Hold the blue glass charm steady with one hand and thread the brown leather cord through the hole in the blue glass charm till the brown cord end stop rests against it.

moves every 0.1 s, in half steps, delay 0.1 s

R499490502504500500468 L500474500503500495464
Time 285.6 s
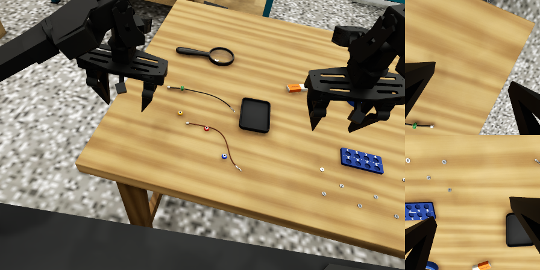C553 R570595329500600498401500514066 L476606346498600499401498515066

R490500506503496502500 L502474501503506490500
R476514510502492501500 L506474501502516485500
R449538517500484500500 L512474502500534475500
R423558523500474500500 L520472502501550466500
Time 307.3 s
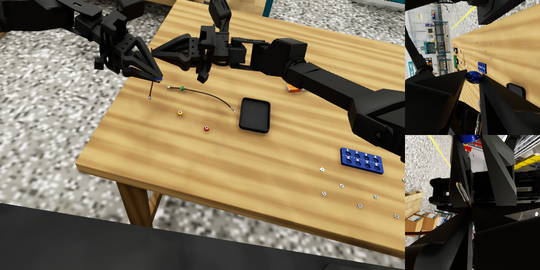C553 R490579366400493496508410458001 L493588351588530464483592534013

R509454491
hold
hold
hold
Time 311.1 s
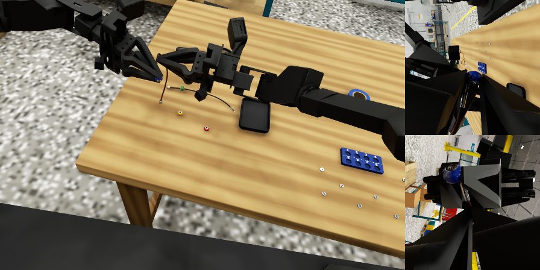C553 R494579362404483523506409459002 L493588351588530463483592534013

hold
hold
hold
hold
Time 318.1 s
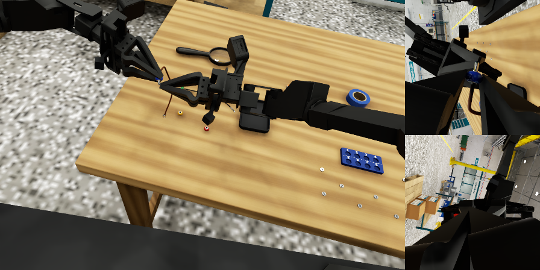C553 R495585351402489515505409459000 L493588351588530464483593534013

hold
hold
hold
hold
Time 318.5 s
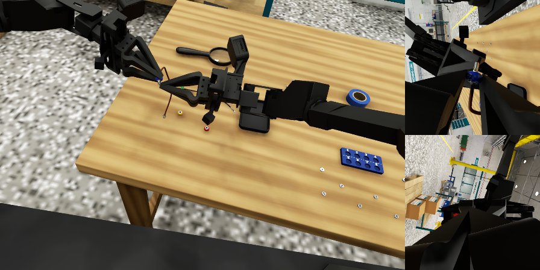C553 R495585351402489515505409459000 L493588351588530464483593534013

R496478500504500505516
hold
hold
hold
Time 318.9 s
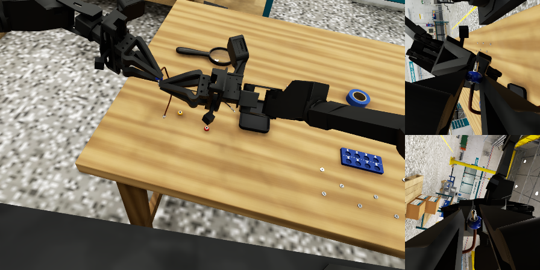C553 R495585351402488515505409459016 L493588351588530464483593534013

R496480500
R493480501
R489480503503500502500
R485478503
R485476503
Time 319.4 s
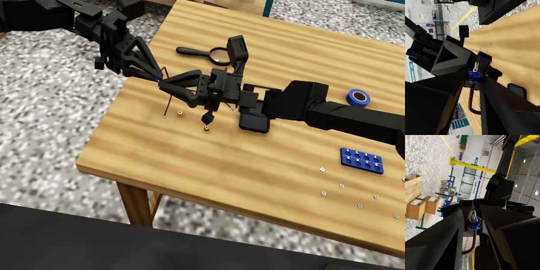C553 R495585351402488515505409459016 L493588351588530464483593534013

hold
hold
hold
R490476497
R491476500
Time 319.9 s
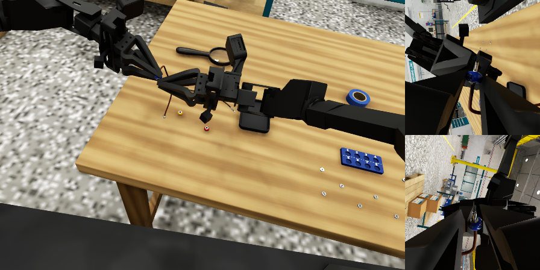C553 R494585352402489516503409459016 L493588352589530464483593533013

R488476500503498504500
R487474499
hold
hold
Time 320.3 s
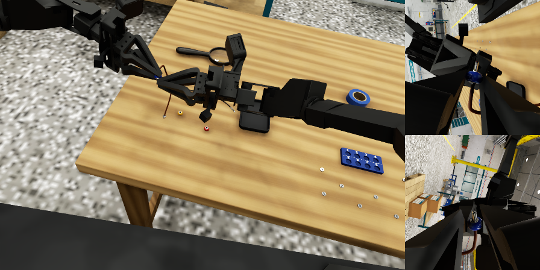C553 R494585352402489516503408460016 L492588352589530465482593533013

R487474495
hold
R488474493504498505493
R491476492
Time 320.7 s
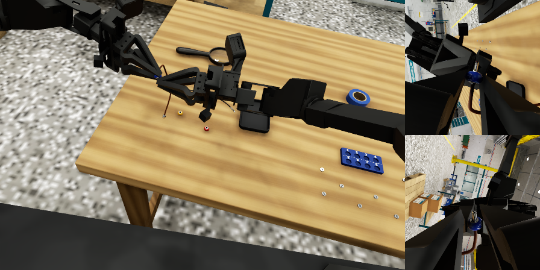C553 R494585353402490516503408460016 L492588352589530465482593533013

R492472489
hold
hold
hold
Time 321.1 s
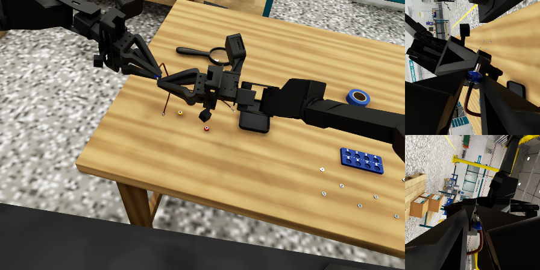C553 R494585353402490517503408460010 L492587352589529465483593533013

hold
hold
R493472484
R492472482
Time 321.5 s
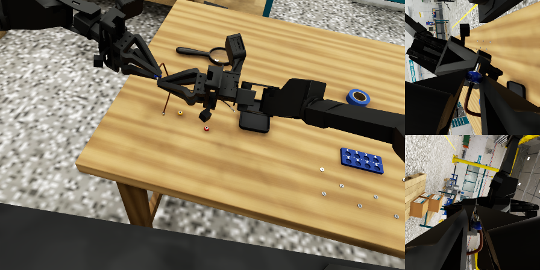C553 R494585353402490517503408460010 L492587352589529465483593533013

R489472482
R486472483
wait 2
R490472481
R495474481
hold
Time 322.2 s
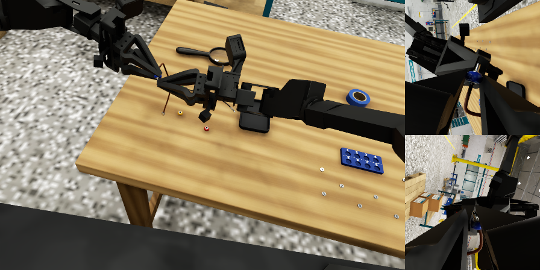C553 R494585353402490517503408461009 L492588352589530465482593533013

hold
R500472488
hold
hold
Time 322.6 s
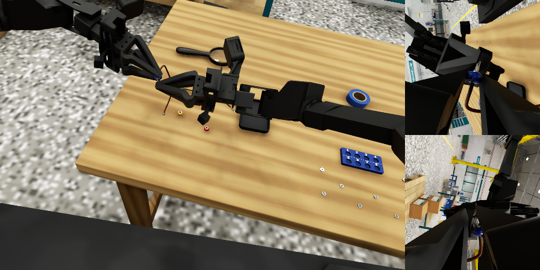C553 R493586352402489516504408461008 L493588352589530464483593534013

hold
hold
hold
hold
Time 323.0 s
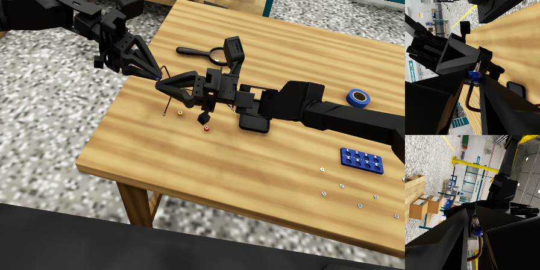C553 R493586352402489516504408461008 L493588352589530464483593534013

R501466489509500505500
R501464489
hold
R500464488509498505492
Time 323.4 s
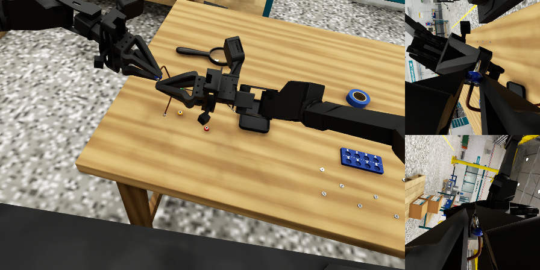C553 R493586351402489516504408460008 L493588352589530464483593534013

hold
hold
hold
hold
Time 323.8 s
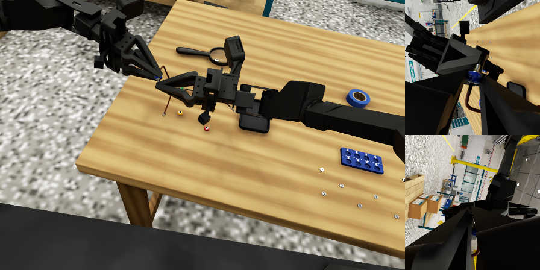C553 R493585351402489516504408460003 L493588352589530464483593534013

hold
hold
hold
R503474479
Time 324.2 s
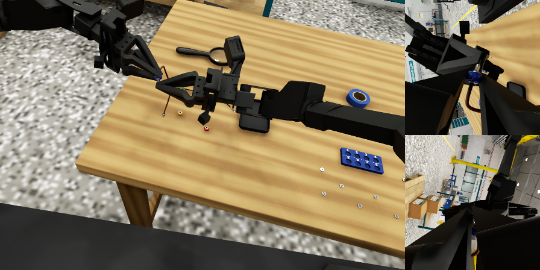C553 R493585351402489516504408460003 L493588352589530464483593534013

R507480467
R512488454508498502500
R518492448506498497500
R524494445506496485500
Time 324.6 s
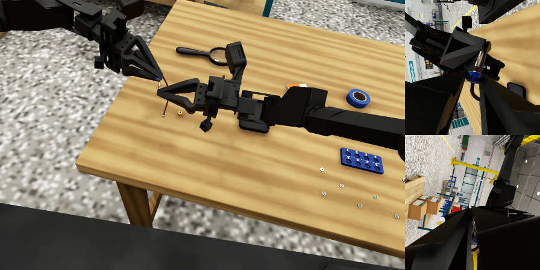C553 R494587347402490515503409459003 L493588351588530464483593534013

R530496443507494472500
R534498439508488454500
R541498436509486439500
R543502428513482427500
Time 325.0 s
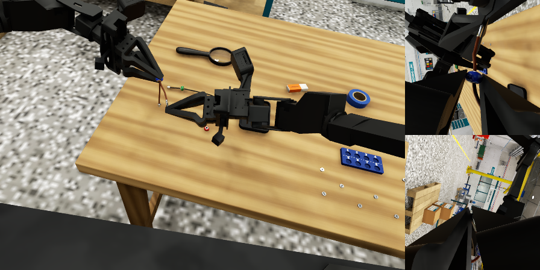C553 R498590339401507510489409459003 L493588351588530463483593534013

R542508421515478421500
R542508421516476419500
R541506422516474419500
R541500431516476426500
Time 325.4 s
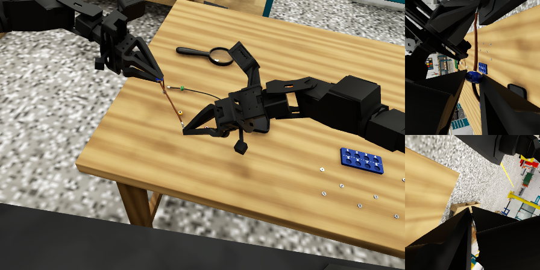C553 R505595326412548499457421456003 L493588351588530463483593534013

R540498442516480435500
R534496455515486453500
R528496463510490469500
R521492471
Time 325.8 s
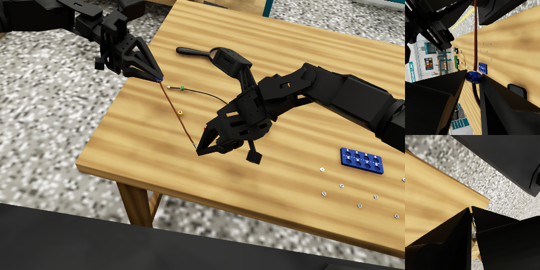C553 R511598317435576494438442448003 L493588351588530463483593534013

R514490476507496495500
R512492475506498501500
R508492474
R504490481504500505500
